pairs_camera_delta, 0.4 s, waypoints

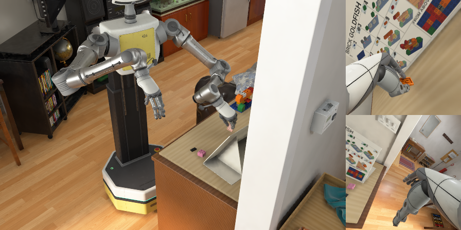R -80 -30 1506, 1 82 57, 53 48 -70, 104, tips 9 -10 133, 25 112 135, 7 113 135, -11 113 131. L 311 60 1868, 30 63 72, -65 -41 63, 10, tips 15 -31 134, 17 -66 135, 7 -48 67, -11 -47 60. Base. Camera 1187, -2 -82 -57

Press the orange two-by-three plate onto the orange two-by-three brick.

R: position x=+0 y=-1 z=+0 rotation rx=+0.0 ry=+0.0 rz=+0.0 | L: position x=-4 y=+2 z=+2 rotation rx=+12.6 ry=+20.7 rz=-6.7 grip=-10 thumb thumb_x=+0 thumb_y=-5 thumb_z=-1 index index_x=+1 index_y=+8 index_z=-2 middle middle_x=+0 middle_y=+0 middle_z=+0 ring ring_x=+0 ring_y=+1 ring_z=+0 | base forward=+0 left=+0 turn_left=+0.1
